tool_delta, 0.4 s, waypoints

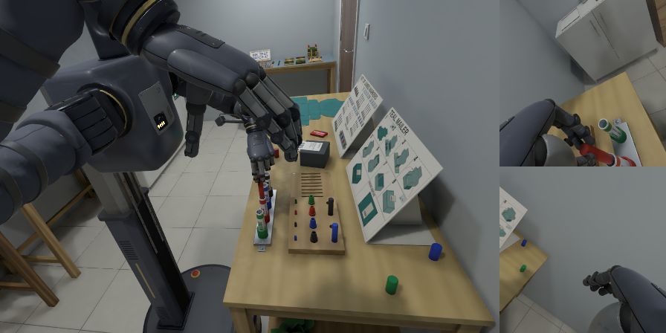R -31 138 279, 0 100 0, 99 0 -12, 96, tips 15 -12 123, 21 106 124, 4 106 125, -13 107 122, -28 104 102. L -34 459 691, 1 100 -1, -11 1 99, 8, tips 15 -35 124, 24 -56 126, 6 -60 125, -10 -43 56, -22 -42 51. Base. Camera 657, -7 52 85, 99 13 0

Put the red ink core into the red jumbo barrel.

R501500500 L501501528500499500492t501489496i498507498m500506497r500500500l501500500 B500500500
